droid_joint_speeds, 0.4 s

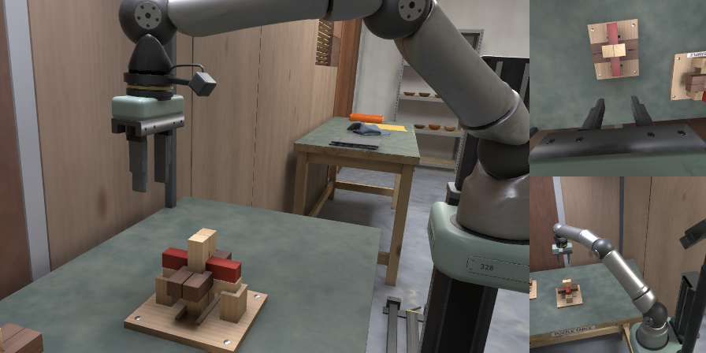R joints 51 48 -9 56 7 76 32, 415 -550 1055, 0 0 -100, 100 -1 0, 44. Torso joints 549. Base. Camera 920 -218 1227, -92 -29 -26, -31 95 6

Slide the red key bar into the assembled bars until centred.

[0.02, 0.04, 0.00, -0.14, 0.00, 0.10, -0.01, 0.60, 0.000, 0.000, 0.000, 0.000]
